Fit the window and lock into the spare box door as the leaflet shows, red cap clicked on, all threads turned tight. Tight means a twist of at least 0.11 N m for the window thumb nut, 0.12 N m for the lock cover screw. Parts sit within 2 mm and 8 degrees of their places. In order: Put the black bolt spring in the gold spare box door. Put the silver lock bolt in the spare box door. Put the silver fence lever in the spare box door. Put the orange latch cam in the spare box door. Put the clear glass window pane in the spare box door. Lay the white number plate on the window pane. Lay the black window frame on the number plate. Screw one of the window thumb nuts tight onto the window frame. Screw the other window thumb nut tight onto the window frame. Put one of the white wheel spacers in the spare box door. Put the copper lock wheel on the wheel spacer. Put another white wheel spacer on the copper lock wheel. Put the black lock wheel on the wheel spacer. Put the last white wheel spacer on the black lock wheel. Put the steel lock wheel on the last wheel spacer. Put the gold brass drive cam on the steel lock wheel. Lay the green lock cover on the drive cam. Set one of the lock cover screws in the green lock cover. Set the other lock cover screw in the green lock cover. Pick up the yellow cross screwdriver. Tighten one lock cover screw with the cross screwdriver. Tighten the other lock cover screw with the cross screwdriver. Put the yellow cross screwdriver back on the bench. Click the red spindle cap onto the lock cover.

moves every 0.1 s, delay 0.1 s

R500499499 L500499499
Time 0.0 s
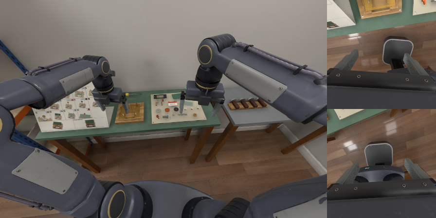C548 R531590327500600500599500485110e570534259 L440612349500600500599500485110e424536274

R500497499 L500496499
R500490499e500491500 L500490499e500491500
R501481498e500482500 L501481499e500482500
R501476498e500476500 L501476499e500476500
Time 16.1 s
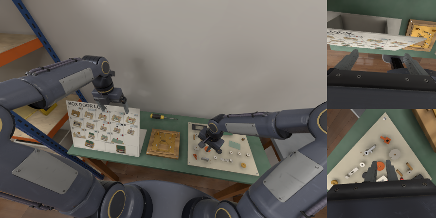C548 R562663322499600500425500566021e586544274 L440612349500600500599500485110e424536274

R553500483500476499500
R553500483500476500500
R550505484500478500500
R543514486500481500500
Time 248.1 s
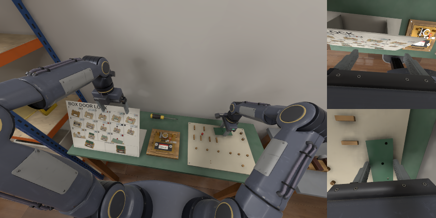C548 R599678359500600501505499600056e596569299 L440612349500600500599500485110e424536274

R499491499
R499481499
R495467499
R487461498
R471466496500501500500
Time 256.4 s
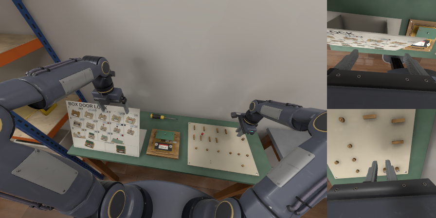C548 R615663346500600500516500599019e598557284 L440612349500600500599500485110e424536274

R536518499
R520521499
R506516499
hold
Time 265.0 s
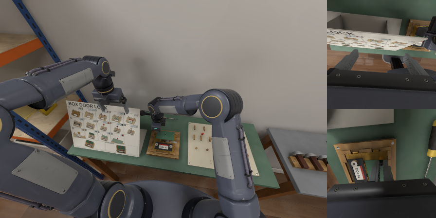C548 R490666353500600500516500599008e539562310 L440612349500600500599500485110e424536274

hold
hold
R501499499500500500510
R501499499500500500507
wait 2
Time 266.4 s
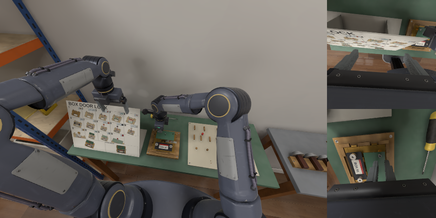C548 R500663353500600501516499599019e545559308 L440612349500600500599500485110e424536274

R557499501
R560499501
R559499501
R559499501
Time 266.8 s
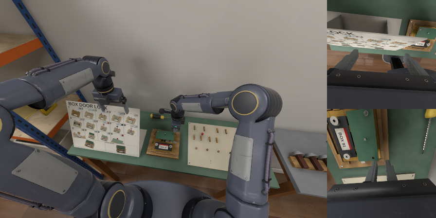C548 R523662354499600501516500599019e560555304 L440612349500600500599500485110e424536274

R559499501
R559500500
R558500500
R560500501
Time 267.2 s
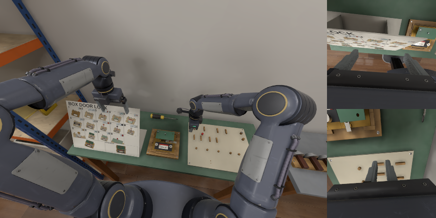C548 R547663354499600501516500599019e573554299 L440612349500600500599500485110e424536274

R559499501
R559499501
R558499501
R559499501
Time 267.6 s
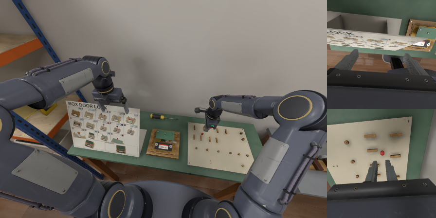C548 R571662355499600500516500599019e584555294 L440612349500600500599500485110e424536274

R559499501
R560499502
R558500502
R559500501
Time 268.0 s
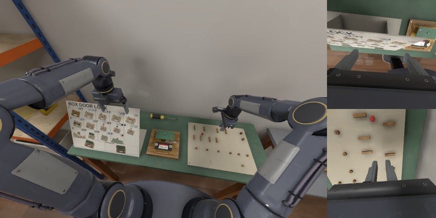C548 R596662356499600500516500599019e594559291 L440612349500600500599500485110e424536274

R558499501
R557499501
R554504501500500499500
R550512501
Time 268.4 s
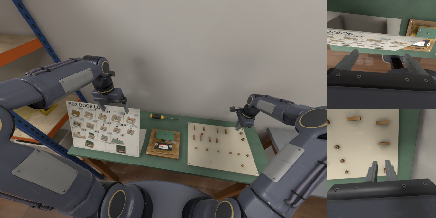C548 R616662356499600500516500599019e599563290 L440612349500600500599500485110e424536274

R536519500
R519521499
R507516499
R500507500
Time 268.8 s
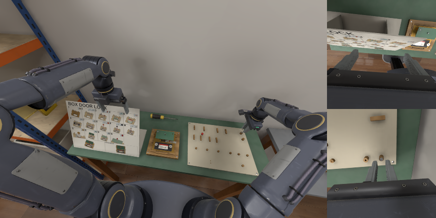C548 R629671356500600500516500599019e606572292 L440612349500600500599500485110e424536274

hold
R499499499
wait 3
R498499499
hold
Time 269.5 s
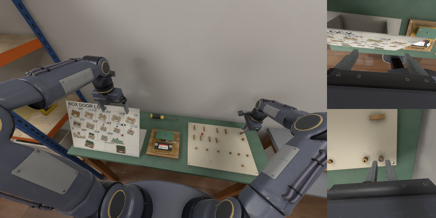C548 R629671356500600500516500599019e606572293 L440612349500600500599500485110e424536274

hold
hold
R499504499
R499509499
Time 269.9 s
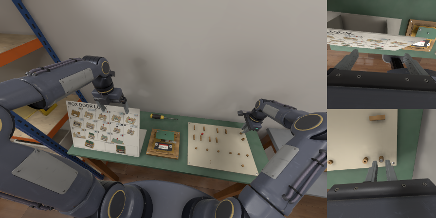C548 R629671356500600500516500599019e606572293 L440612349500600500599500485110e424536274

R499512499
R499509499
R499505499
hold
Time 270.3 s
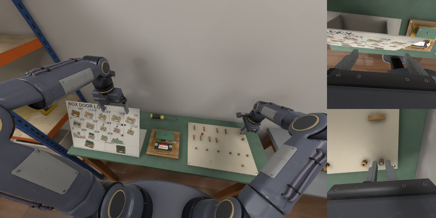C548 R629676356500600500516500599019e606574294 L440612349500600500599500485110e424536274

hold
R500499499500500500481
hold
hold
hold
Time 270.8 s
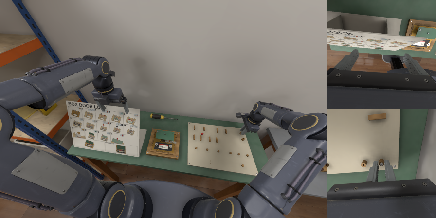C548 R629676356500600500516500599008e606575294 L440612349500600500599500485110e424536274

hold
hold
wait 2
R499491499
R499482499
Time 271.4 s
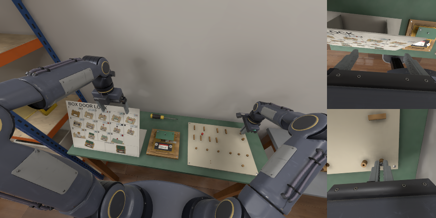C548 R629675356500600500516500599008e606574294 L440612349500600500599500485110e424536274

R496469499
R489462499
R474467498
R459480497
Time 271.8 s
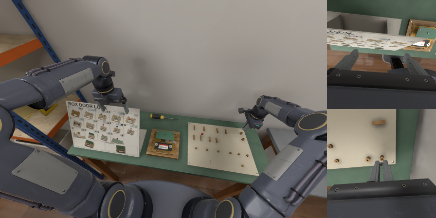C548 R624662356500600501516499599008e602566290 L440612349500600500599500485110e424536274

R449492495
R445497495
R443499495
R443499495
